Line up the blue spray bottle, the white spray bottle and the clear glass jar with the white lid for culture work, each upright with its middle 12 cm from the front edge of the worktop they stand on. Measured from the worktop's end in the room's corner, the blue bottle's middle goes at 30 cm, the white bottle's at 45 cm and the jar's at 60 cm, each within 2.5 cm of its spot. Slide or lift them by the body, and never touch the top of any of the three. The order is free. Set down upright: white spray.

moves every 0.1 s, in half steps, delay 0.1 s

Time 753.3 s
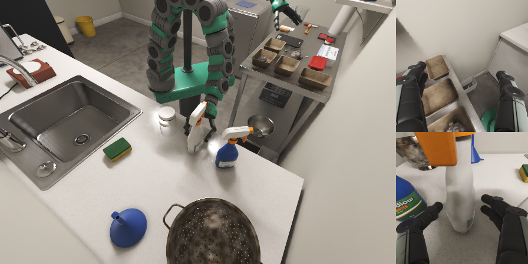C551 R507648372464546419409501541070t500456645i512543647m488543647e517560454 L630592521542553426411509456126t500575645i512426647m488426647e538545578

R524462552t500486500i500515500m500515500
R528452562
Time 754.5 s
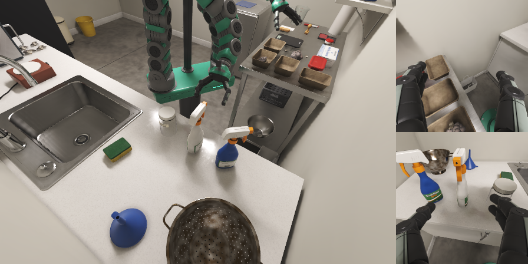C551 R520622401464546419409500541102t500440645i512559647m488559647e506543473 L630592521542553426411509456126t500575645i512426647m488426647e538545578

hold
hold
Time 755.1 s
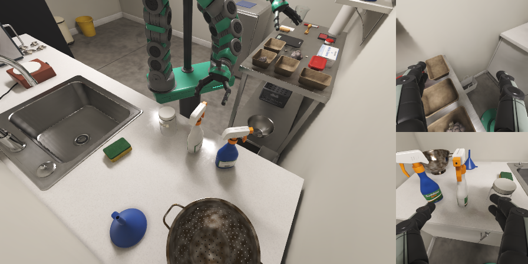C551 R520622401464546419409500541102t500440645i512559647m488559647e506543473 L630592521542553426411509456126t500575645i512426647m488426647e538545578

hold
hold
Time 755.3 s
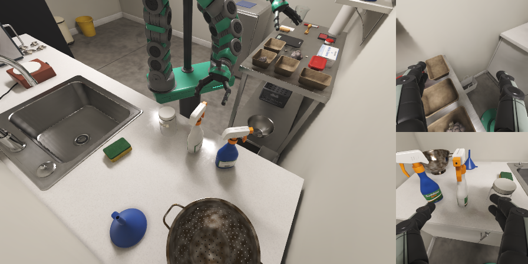C551 R520622401464546419409500541102t500440645i512559647m488559647e506543473 L630592521542553426411509456126t500575645i512426647m488426647e538545578

done
